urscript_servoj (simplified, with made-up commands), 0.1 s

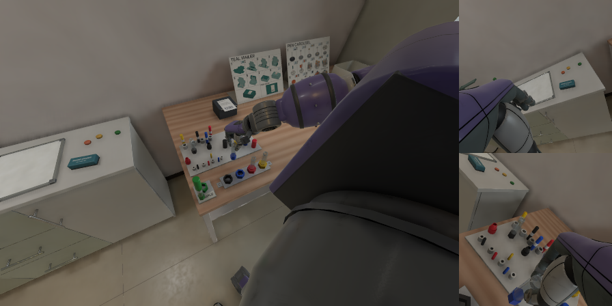R joints 26 93 -40 126 33 -39 65, 385 -358 128, 2 -1 -100, 100 -1 2, 8, tips 15 30 124, 15 61 126, 7 45 62, -10 43 55. L joints 96 60 -38 117 74 -106 44, 446 265 445, 0 0 -100, -100 0 0, 96, tips 15 12 123, 21 -106 124, 4 -106 125, -13 -107 122. Torso joints 495. Base. Head -45 50. Camera 104 -54 576, 45 -45 -77, -71 -71 0
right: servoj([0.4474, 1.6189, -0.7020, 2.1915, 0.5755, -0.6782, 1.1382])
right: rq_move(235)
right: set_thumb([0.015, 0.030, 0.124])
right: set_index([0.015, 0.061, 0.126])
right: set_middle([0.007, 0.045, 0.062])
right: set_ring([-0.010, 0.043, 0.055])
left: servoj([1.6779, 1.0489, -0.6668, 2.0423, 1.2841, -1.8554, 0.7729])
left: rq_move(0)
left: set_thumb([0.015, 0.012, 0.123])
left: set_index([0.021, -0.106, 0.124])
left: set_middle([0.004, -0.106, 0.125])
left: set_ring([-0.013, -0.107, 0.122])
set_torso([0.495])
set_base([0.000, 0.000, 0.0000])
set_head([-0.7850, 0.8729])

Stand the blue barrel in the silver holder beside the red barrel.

right: servoj([0.4413, 1.7302, -0.8528, 2.2932, 0.3458, -0.5725, 1.3412])
right: rq_move(255)
right: set_thumb([0.016, 0.044, 0.120])
right: set_index([0.018, 0.048, 0.121])
right: set_middle([0.007, 0.045, 0.063])
right: set_ring([-0.010, 0.042, 0.056])
left: servoj([1.6767, 1.0483, -0.6679, 2.0429, 1.2827, -1.8548, 0.7733])
